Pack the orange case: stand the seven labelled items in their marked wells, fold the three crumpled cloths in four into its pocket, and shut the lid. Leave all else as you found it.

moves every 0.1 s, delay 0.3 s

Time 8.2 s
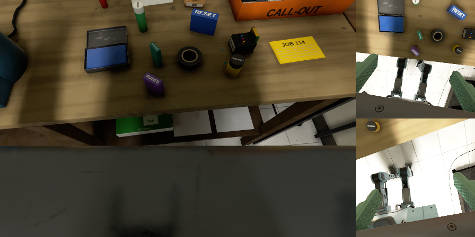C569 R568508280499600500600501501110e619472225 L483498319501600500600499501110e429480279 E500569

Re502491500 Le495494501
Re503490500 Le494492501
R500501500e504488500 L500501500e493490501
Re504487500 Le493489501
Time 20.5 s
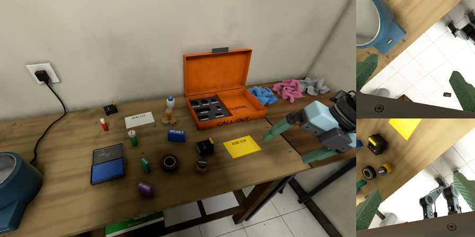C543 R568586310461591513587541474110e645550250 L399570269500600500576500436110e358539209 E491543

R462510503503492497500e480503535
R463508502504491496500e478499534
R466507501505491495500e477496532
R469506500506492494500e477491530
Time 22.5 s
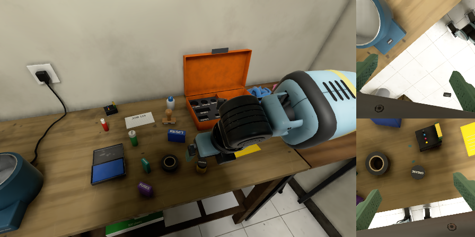C543 R523599315490593535597502524110e606537297 L399571270500600500576500436110e358539210 E491543

hold
R500505502500500500460
R499511504501500500460
R499516506501500500460
R499519507500500500460
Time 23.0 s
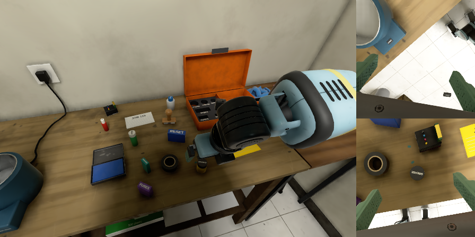C543 R523599316491593536597500525110e605535298 L399571270500600500576500436110e358539209 E491543

R499521507500500500474
R498521507e494509504
R499522506e495509503 Le501501501
R499521505e497512502
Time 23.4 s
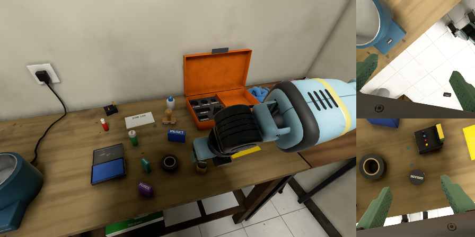C543 R522606318491593536597500525067e604539299 L399571270500600500576500436110e358539209 E491543

R500519504e498510501
R500519502
R500513501
R500509500
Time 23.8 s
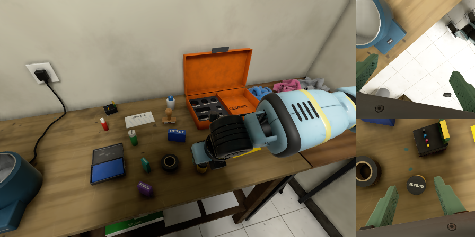C543 R522614321491592537597500525055e602543300 L399570269500600501576500436110e358539209 E491543

R500505500
hold
hold
hold
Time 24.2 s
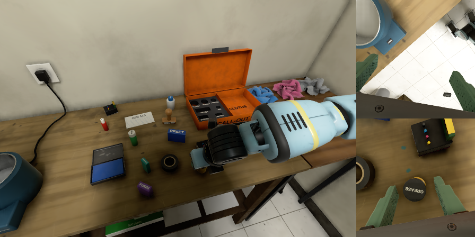C543 R522621321491593537597500525055e601547300 L399570269500600500576500436110e358539209 E491543

R500500500500500500497
hold
hold
R500500500500500500497
hold
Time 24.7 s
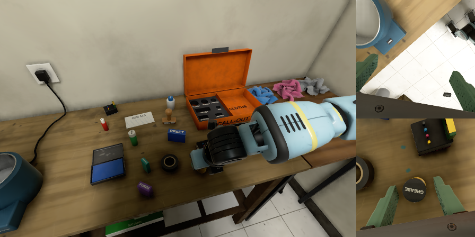C543 R522621321491593537597500525052e601547300 L399570269500600500576500436110e358539209 E491543

R500499500500500500497
hold
R500500500500500500497
hold
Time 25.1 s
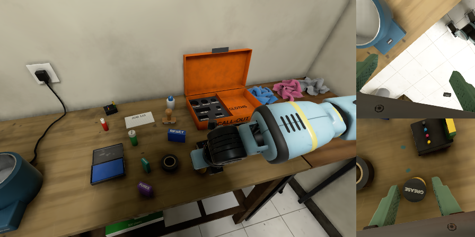C543 R522621321491593537597500525046e601547300 L399570269500600500576500436110e358539209 E491543

R500500500500500500497
hold
R500500500500500500497
hold
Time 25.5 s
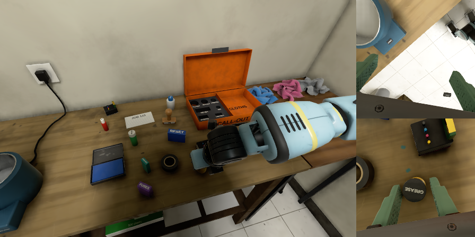C543 R522621321491593537597500525040e601547300 L399570269500600500576500436110e358539209 E491543

R500500500500500500497
hold
R500500500500500500497
hold
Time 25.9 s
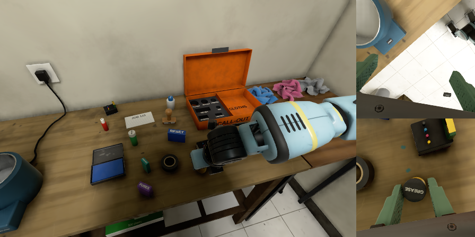C543 R522621321491593537597500525034e601547300 L399570269500600500576500436110e358539209 E491543

R500500500500500500497
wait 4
R500491500
R500480501
R502470502500501500500
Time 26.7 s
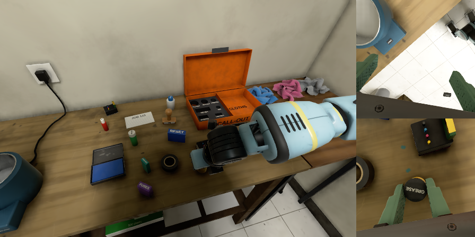C543 R522621321491593537597500525032e601547300 L399570269500600500576500436110e358539209 E491543

R507466504e510479494
R517471509500501500500e516482490
R527479514500502500500e525488485
R533487517499503500500e529494482
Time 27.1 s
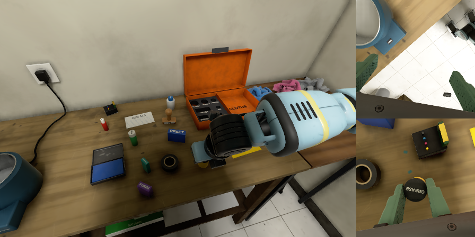C543 R522612322491593537597500524032e603543300 L399570269500600500576500436110e358539209 E491543

R535488519500503500500
R536492518500503500500
R535491519
R536491519500503500500
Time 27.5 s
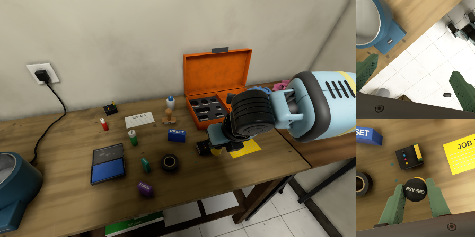C543 R534603328492593537598500521032e612538294 L399570270500600500576500436110e358539209 E491543

R535492518500503499500
R532493517500503499500e514497486
R527493515
R521494511500502500500
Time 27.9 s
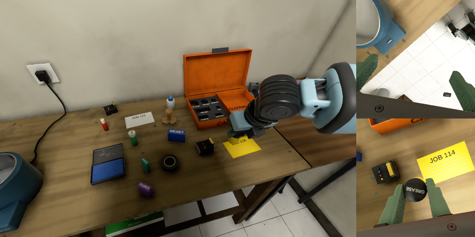C543 R550599336493593537598500517032e623538285 L399570270500600500576500436110e358539209 E491543

R515496507
R507498503
hold
R500500501
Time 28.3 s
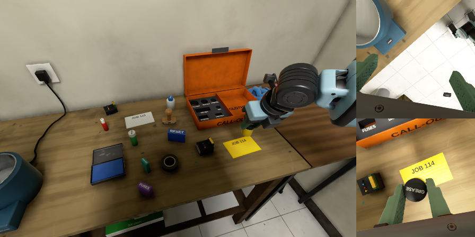C543 R561596342495593537599500515032e628537279 L399570269500600500576500436110e358539209 E491543

hold
B501501500
B506505504
B516512510
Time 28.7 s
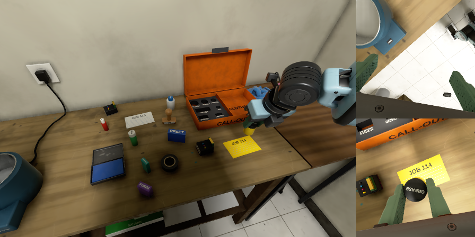C543 R562596343495593537599500514032e629538279 L399570269500600500576500436110e358539209 E491543

B528520516
B537527521
B541531524
B540531524
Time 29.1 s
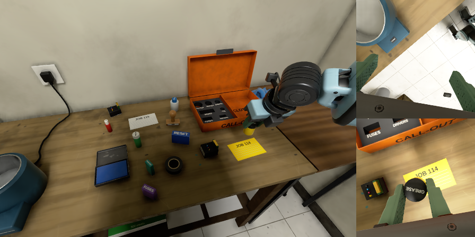C543 R561596343494593537599500514032e630538278 L399570270500600501577501436110e359539210 E491543

B535527521
B527520516
B517512510
hold
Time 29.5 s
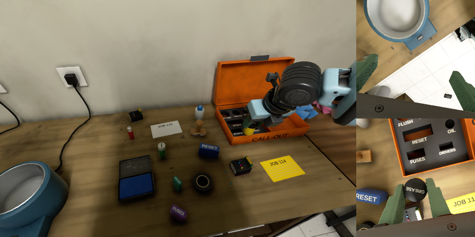C543 R562596342495593537599500514032e632538275 L400570269500600500576500436110e360539208 E491543

hold
hold
hold
hold
